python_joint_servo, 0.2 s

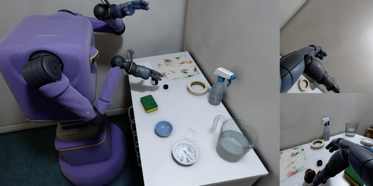R joints 26 2 -36 125 155 93 -92, 524 -83 115, 52 44 -73, 68 -74 5, 83, tips 17 -11 104, 26 92 107, 7 92 107. L joints 77 16 -52 136 4 -89 141, 478 -9 429, 48 -88 2, -88 -48 -4, 83, tips 17 11 104, 26 -92 107, 7 -92 107. Torso joints 263. Camera 401 -821 692, 4 73 -69, 99 -14 -8
right.servo_j([0.456, 0.036, -0.624, 2.183, 2.702, 1.623, -1.599])
right.gripper.move(0.083)
right.move_thumb(0.017, -0.011, 0.104)
right.move_index(0.026, 0.092, 0.107)
right.move_middle(0.007, 0.092, 0.107)
left.servo_j([1.335, 0.273, -0.907, 2.371, 0.068, -1.552, 2.465])
left.gripper.move(0.083)
left.move_thumb(0.017, 0.011, 0.104)
left.move_index(0.026, -0.092, 0.107)
left.move_middle(0.007, -0.092, 0.107)
torso.move(0.263)

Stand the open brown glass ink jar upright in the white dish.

right.servo_j([0.413, 0.056, -0.636, 2.170, 2.776, 1.584, -1.623])
